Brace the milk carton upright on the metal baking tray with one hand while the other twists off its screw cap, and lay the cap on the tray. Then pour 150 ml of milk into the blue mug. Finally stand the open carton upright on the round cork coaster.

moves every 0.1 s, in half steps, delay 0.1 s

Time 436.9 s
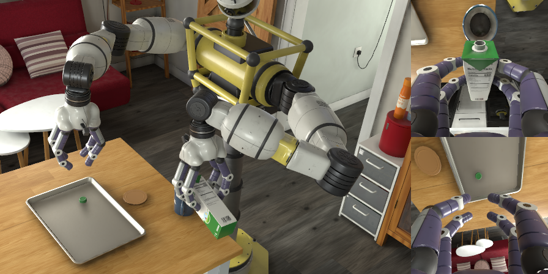C532 R409779655493600503411495454044t530465735i529535734m471534735r471466734e427711767 L524786615508599487582500557061t529543734i529456734m471456734r471544734e625736593

R488466530503510496500
R493476523503506496500
R495488513
R500496504
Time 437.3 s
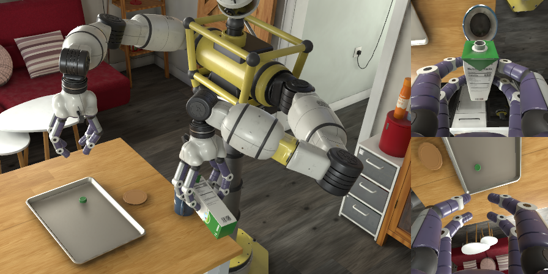C532 R407772661495600504408497460044t530465735i529535734m471534735r471466734e422706774 L524786615508599487582500557061t529543734i529456734m471456734r471544734e625736593

L500496500
hold
hold
hold
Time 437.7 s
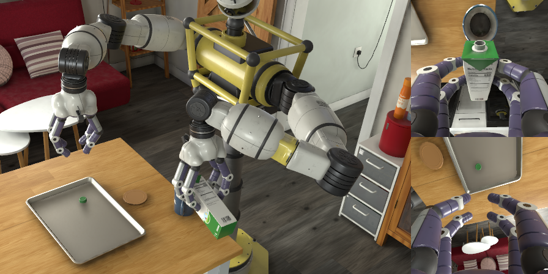C532 R407772661495600505409498460044t530465735i529535734m471534735r471466734e422706773 L524786615508599487582500557061t529543734i529456734m471456734r471544734e625736593

hold
hold
hold
hold
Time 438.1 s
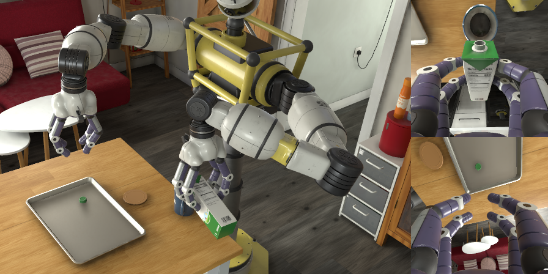C532 R407772661495600505409498460044t530465735i529535734m471534735r471466734e422706773 L524786615508599487582500557061t529543734i529456734m471456734r471544734e625736593

hold
L499490503487500491500e474478497
L496486506477500484500e450452497
L494480510474500482500e443426501
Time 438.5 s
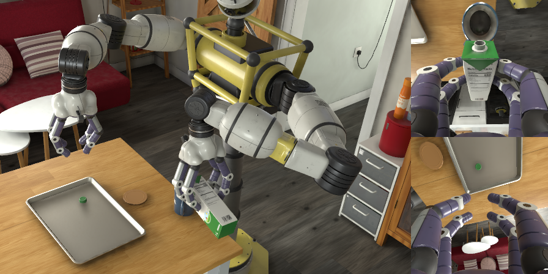C532 R407772661495600505409498460044t530465735i529535734m471534735r471466734e422706773 L524786615511598483582500557061t529543734i529456734m471456734r471544734e624735593

L494480507476500483500e447418505
L496480506476500483500i500530492m500530491r500469491e445412511
R500500500 L495480509476500483500e442406517
L495482509480500485500e458424513
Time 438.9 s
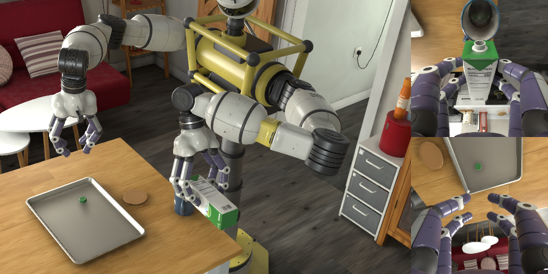C532 R407772661495600505409498460044t530465735i529535734m471534735r471466734e422707773 L524782615525590464582500557061t529543734i529456734m471456734r471543734e609714595

Le479462508
R502500499
hold
hold
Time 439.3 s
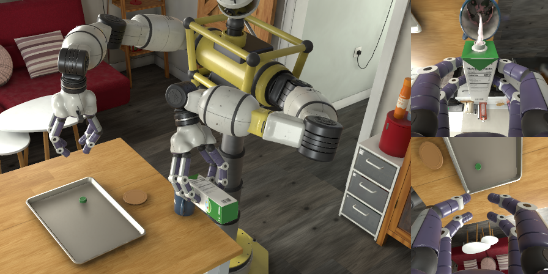C532 R407772661495600505409498460044t530465735i529535734m471534735r471466734e422706773 L523781616528588461582500557061t529543734i529456734m471456734r471543734e606709597

hold
hold
L500496500t500479494i500530492m500529492r500470491
hold
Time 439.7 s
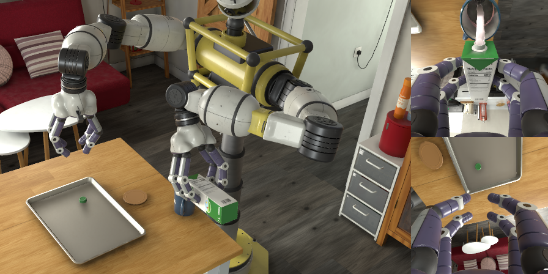C532 R407772661495600505409498460044t530465735i529535734m471534735r471466734e422706773 L523781616527588461582500557061t529543734i529456734m471456734r471543734e606709597

hold
hold
hold
hold
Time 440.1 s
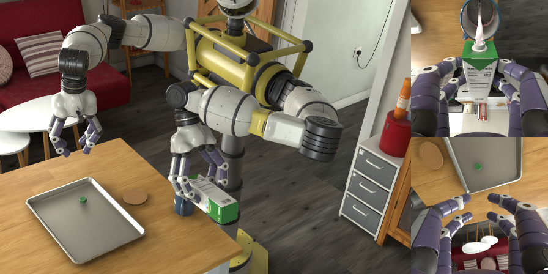C532 R407772661495600505409498460044t530465735i529535734m471534735r471466734e422706773 L523781616527588461582500557061t530542734i529456734m471456734r471543734e606709597

hold
hold
hold
hold
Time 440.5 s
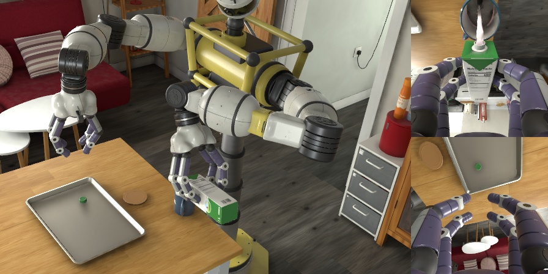C532 R407772661495600505409498460044t530465735i529535734m471534735r471466734e422706773 L523781616527588461582500557061t530542734i529456734m471456734r471543734e606709597

hold
hold
hold
hold
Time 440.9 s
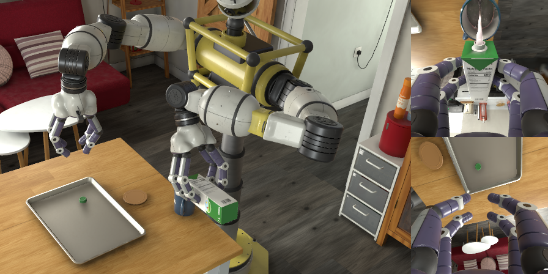C532 R407772661495600505409498460044t530465735i529535734m471534735r471466734e422706773 L523781616527588461582500557061t530542734i529456734m471456734r471543734e606709597

hold
hold
hold
hold
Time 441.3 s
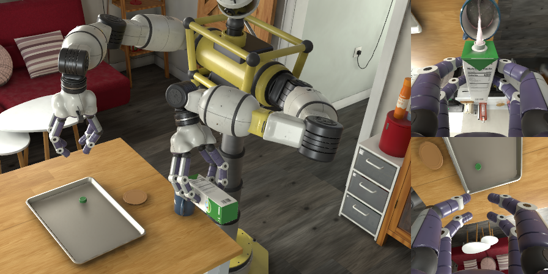C532 R407772661495600505409498460044t530465735i529535734m471534735r471466734e422706773 L523781616527588461582500557061t530542734i529456734m471456734r471543734e606709597

hold
hold
hold
hold
